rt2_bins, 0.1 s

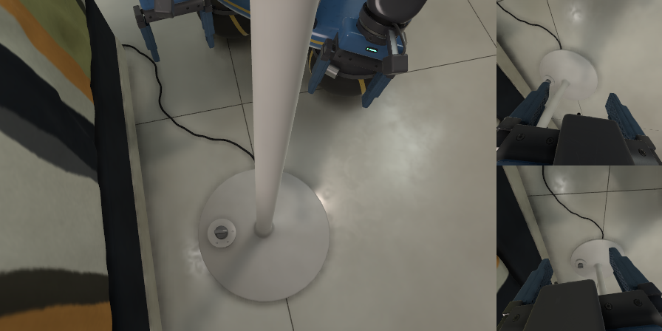R 454 -44 335, 14 10 -98, -79 61 -5, 94. L 367 246 306, 31 -6 -95, -38 91 -18, 94. Camera 728 301 806, -28 -22 -94, -55 83 -3

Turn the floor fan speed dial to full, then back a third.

0 128 127 126 122 121 167 76 137 133 128 110 134 148 0
